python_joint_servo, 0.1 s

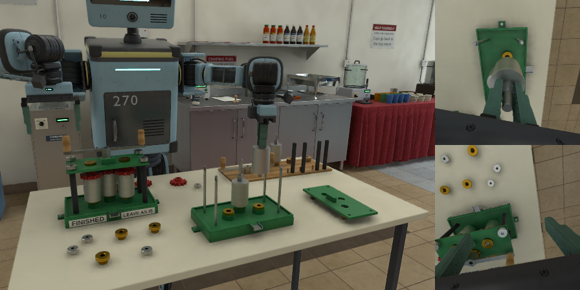R joints 117 55 -97 103 102 -96 48, 443 -303 326, 0 0 -100, -1 -100 0, 110. L joints 99 31 -83 62 -93 97 -75, 589 271 265, 0 0 -100, 96 -27 0, 16. Torso joints 511. Base. Camera 1473 -272 540, -88 39 -27, 40 91 1
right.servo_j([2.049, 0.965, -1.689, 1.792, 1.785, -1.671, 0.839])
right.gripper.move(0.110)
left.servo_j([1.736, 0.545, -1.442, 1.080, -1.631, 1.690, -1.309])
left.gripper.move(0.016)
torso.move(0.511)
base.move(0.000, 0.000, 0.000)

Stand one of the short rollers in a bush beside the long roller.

right.servo_j([2.047, 0.966, -1.690, 1.793, 1.784, -1.669, 0.837])
left.servo_j([1.663, 0.549, -1.463, 1.085, -1.656, 1.613, -1.310])
left.gripper.move(0.000)
